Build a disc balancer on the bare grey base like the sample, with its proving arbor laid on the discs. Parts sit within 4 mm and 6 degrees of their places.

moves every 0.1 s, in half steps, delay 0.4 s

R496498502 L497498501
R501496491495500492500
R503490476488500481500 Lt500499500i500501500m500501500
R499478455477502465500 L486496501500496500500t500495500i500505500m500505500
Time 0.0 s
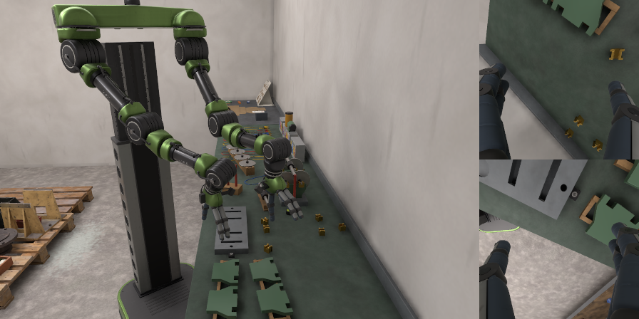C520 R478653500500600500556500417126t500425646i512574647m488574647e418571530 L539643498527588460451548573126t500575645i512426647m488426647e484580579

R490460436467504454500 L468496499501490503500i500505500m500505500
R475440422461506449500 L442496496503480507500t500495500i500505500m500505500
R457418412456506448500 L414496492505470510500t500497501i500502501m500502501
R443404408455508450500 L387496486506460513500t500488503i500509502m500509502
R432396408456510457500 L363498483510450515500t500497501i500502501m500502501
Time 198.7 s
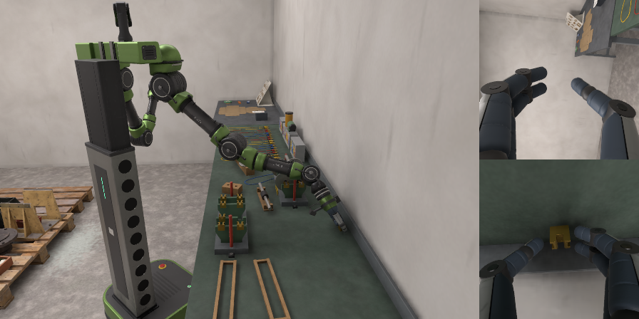C520 R603679540551586504491500600040t500471645i512528647m488528646e494606581 L387584815530502595499600498031t500524645i512476646m488477646e354632710

Rt500511500i500488500m500489500
Rt500503499i500498499m500498499
Rt500507497i500495498m500495498
Rt500513494i500491496m500491496
Rt500514494i500489496m500489496
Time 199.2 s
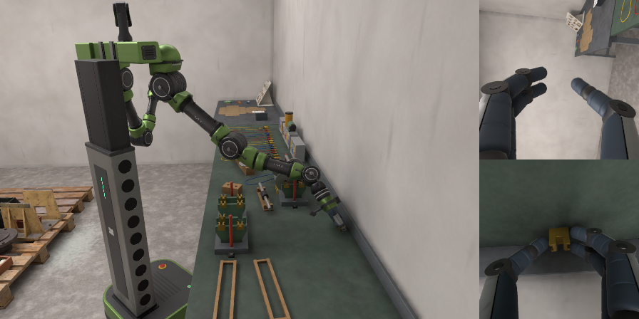C520 R603679540551586505491500600021t500481646i512519647m488519647e494605581 L387584815530502595499600498031t500524645i512476646m488477646e354632710

R496496500m500489496
R496480500
R496460500t500510497i500491498m500490497
R498440499t500507498i500492498m500492498
R492434502
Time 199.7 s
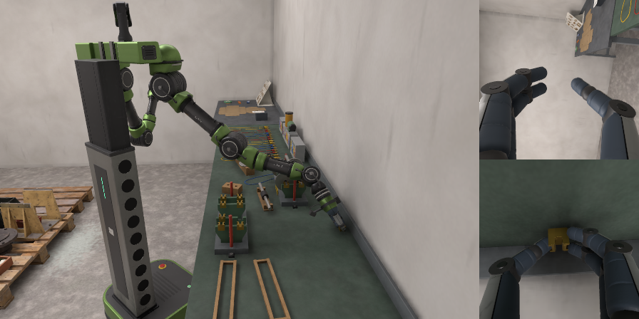C520 R603679540551586505491500600017t500484644i512518646m488517646e494605581 L387584815530502595499600498031t500524645i512476646m488477646e354632710

R466442506t500510496i500491497m500491497
R437462511t500512496
R421494515t500513495i500489496m500489496
R426522514
R450544510
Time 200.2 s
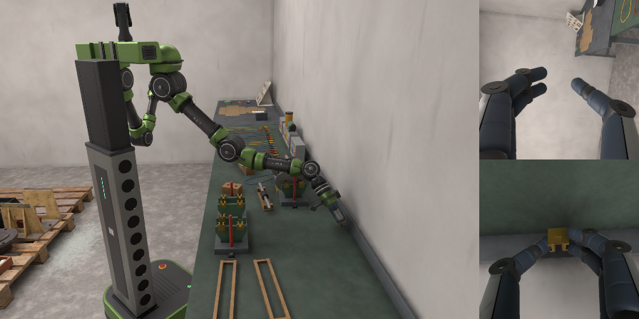C520 R602672540551586504491500600017t500483645i512518646m488517646e491608582 L387584815530502595499600498031t500524645i512476646m488477646e354632710

R476552504
R492548502
R497540501t500509496i500492497m500492497
R497524501t500503499i500497499m500497499
Rt500499500i500501500m500501500
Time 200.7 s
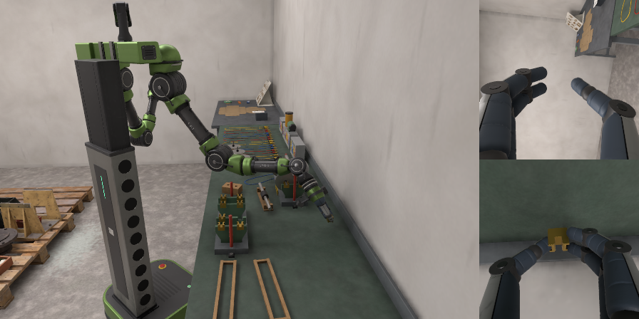C520 R589672543551586505491500600016t500484645i512518646m488517646e477621586 L387584815530502596499600498031t500524645i512476646m488477646e354632710

Rt500498500i500502500m500502500
Rt500497500i500504500m500503500
Rt500496500i500504500m500504500
Rt500489500i500511500m500510500
Ri500509500
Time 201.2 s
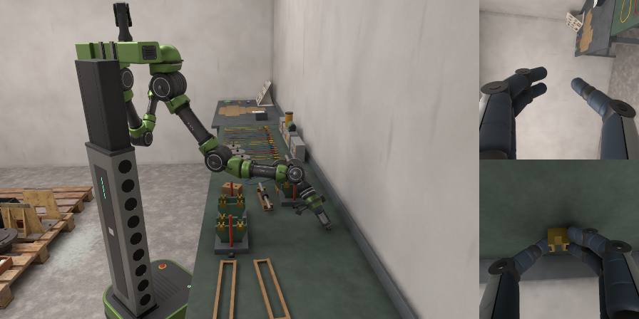C520 R589679543551586505491500600019t500482645i512519646m488518646e477621586 L387584815530502595499600498031t500524645i512476646m488477646e354632710

Ri500508500
Ri500505500
R496496500t500499501i500504501
R489486498i500501501
R485472498i500499500
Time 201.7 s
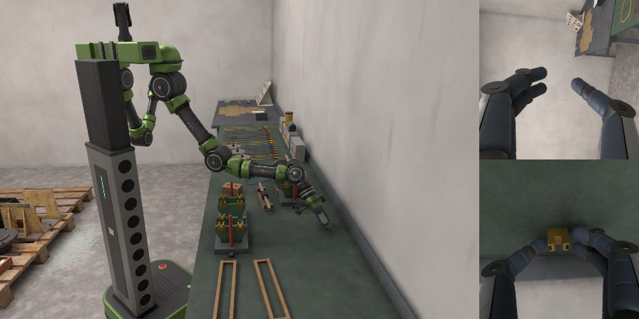C520 R589679543551586505491500600036t500473645i512527646m488526647e477621586 L387584815530502595499600498031t500524645i512476646m488477646e354632710

R488452497i500497500
R496440500
R504440500
R509450501
R506470501
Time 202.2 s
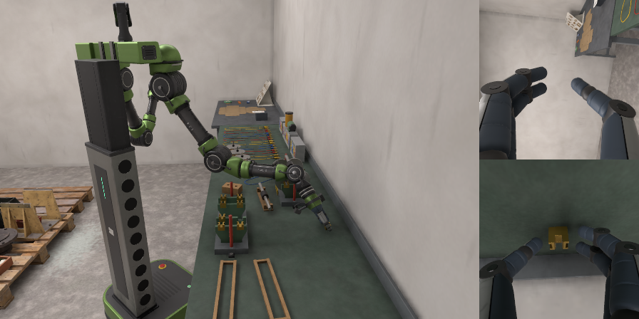C520 R588677543551586504491500600043t500470646i512532647m488529647e476622586 L387584815530502595499600498031t500524645i512476646m488477646e354632710

R503484499
hold
R498496499
hold
R498496499501502498500t500504500i500496500m500496500
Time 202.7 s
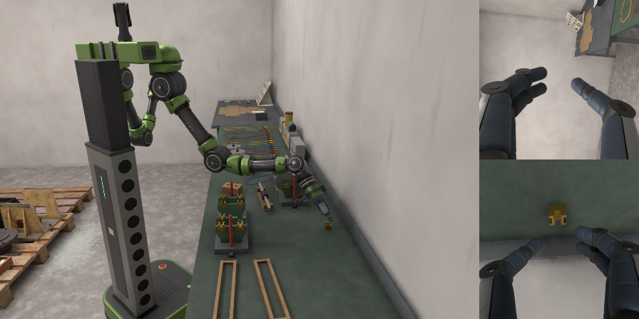C520 R589667543551586505491500600042t500470646i512529647m488529647e477621586 L387584815530502595499600498031t500524645i512476646m488477646e354632710

R504492498508510491500t500504499i500497500m500497500
R509486496516520481500t500503500i500497500
R517480491528534468500t500505498i500496499m500497499
R521474489539546458500t500510497i500492498m500493498
R524472487551558449500t500500501i500499500m500499500
R526472488559564444500t500497501
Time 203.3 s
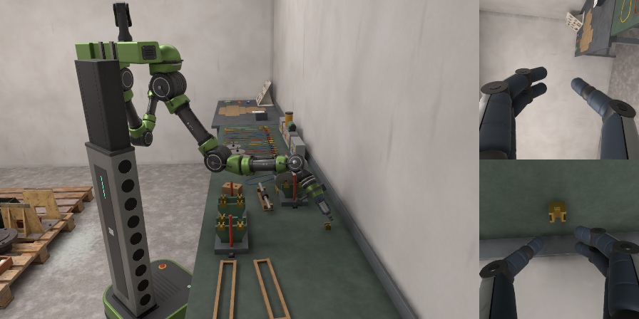C520 R589666543552585505493499600037t500472646i512527647m488527646e477621586 L387584815530502595499600498031t500524645i512476646m488477646e354632710

R525472489563570442500
R524474491565572441500
R523476493568572445500
R519478495570572446500
R518480497570572449500
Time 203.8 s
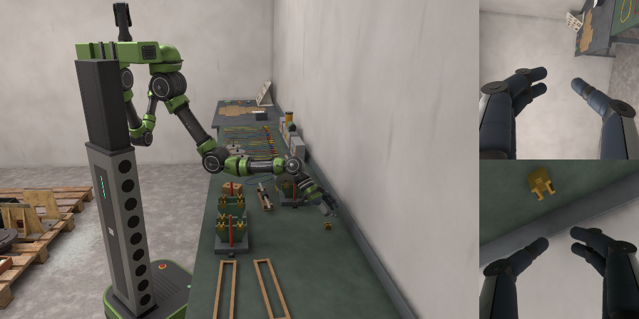C520 R595661540580560503524463590031t500475645i512524646m488524646e474623585 L387584815530502595499600498031t500524645i512476646m488477646e354632710

R514484497572574450500
R513486498573574453500
R510486499574574454500
R506488501575574456500
R503492502576574459500
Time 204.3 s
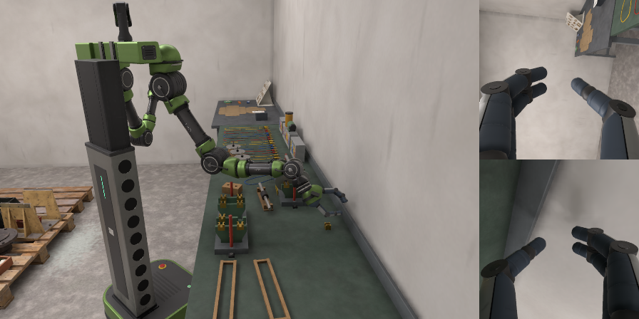C520 R600656539593531481536420548033t500474645i512524646m488524646e473624586 L387584815530502595499600498031t500524645i512476646m488477646e354632710

R501494503576576462500
R498496503575576464500
R494500506576576466500
R492500505577578469500
R490504505578578472500
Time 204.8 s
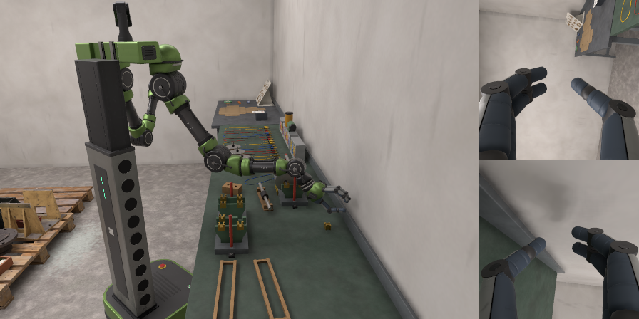C520 R603654538581521445513402483033t500474645i512524646m488524646e477622589 L387584815530502595499600498031t500524645i512476646m488477646e354632710

R487504506578578475500
R483508506577578476500
R481510505578580479500
R478512505577582481500
R475514506578582484500
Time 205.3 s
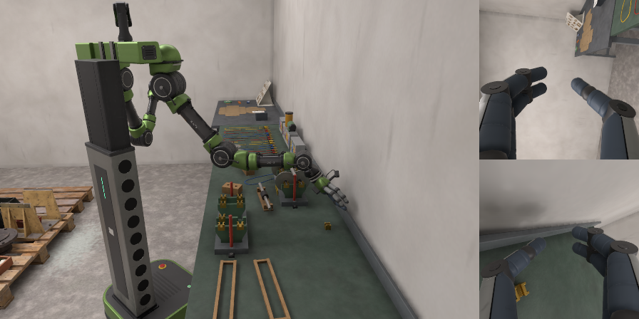C520 R601655538546545424462432437033t500474645i512524646m488524646e485616589 L387584815530502595499600498031t500524645i512476646m488477646e354632710

R471518506576582485500
R469518505575582487500
R466520506570578488500
R466520506563570491500
R471520506551556493500
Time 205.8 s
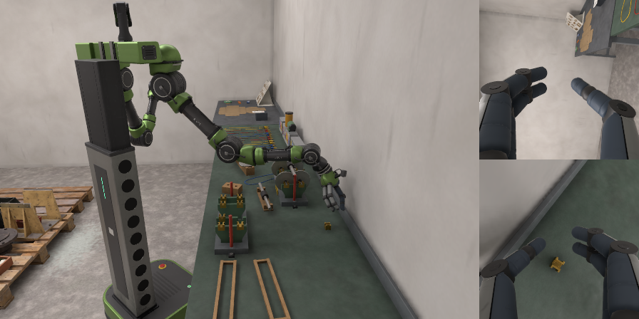C520 R597658540517577438422472444033t500474645i512524646m488524646e490611586 L387584815530502595499600498031t500524645i512476646m488477646e354632710

R476514504538540495500
R486508503521524496500
hold
hold
hold
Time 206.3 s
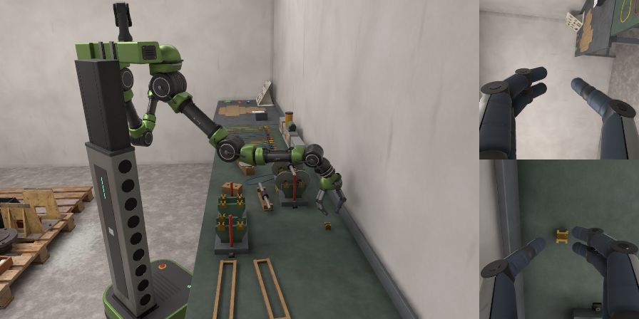C520 R591664542501598481400499490033t500474645i512524646m488524646e491608580 L387584815530502595499600498031t500524645i512476646m488477646e354632710

hold
R497514501
R497532501
R497554501
R498564499
R498560499
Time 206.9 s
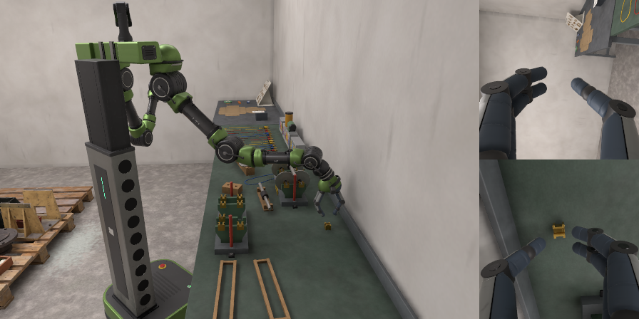C520 R590665543501599488400500498033t500474645i512524646m488524646e490608579 L387584815530502595499600498031t500524645i512476646m488477646e354632710

R498548499
R498528499
hold
hold
Rt500504500i500496500m500497500
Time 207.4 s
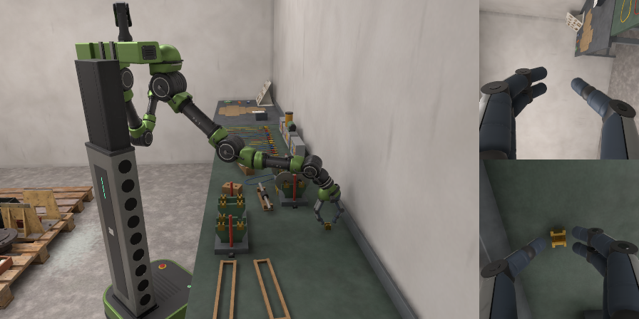C520 R590675543500599488400500498033t500474645i512524646m488524646e491607579 L387584815530502595499600498031t500524645i512476646m488477646e354632710

Rt500510500i500495500m500491500
Rm500494500
Rt500504500i500495500m500496500
Rt500503500i500495500m500496500
Rt500500501i500498500m500499500
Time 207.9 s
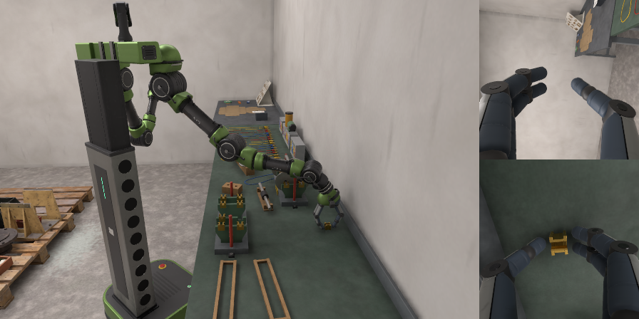C520 R590679543501599487400500498032t500474645i512524646m488524646e492606579 L387584815530502595499600498031t500524645i512476646m488477646e354632710

Rt500511496i500493498m500493498
Rt500521490i500486494m500485494
R497496501t500524488i500483493m500483493
R497484501t500519491i500485494m500484494
R497468501i500484494m500483494
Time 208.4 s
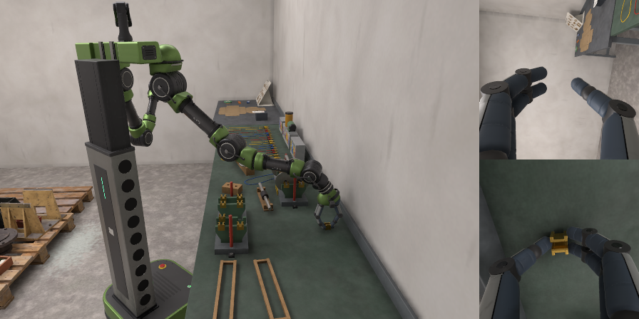C520 R590679543501599487400500498018t500482646i512518647m488518647e492606579 L387584815530502595499600498031t500524645i512476646m488477646e354632710

R497450501
R497438501m500484494
R497440501
R496450500t500517492i500485494m500485494
R496470500t500517493
